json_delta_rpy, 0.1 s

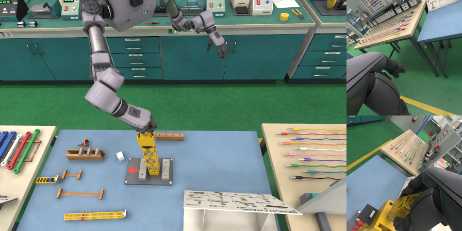R 645 -403 1135, -1 1 -100, 70 71 0, 27, tips 14 26 124, 22 67 125, 5 67 125, -12 42 57, -28 39 51. L 397 330 969, 0 0 -100, -100 0 0, 96, tips 15 12 123, 26 -105 124, 5 -106 125, -16 -106 122, -40 -102 103. Base. Camera 1083 -616 1802, -48 40 -79, 68 74 -4

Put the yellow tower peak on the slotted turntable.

{"right": {"position": {"x": 0.1, "y": -0.1, "z": -0.9}, "grip": 0.12}}
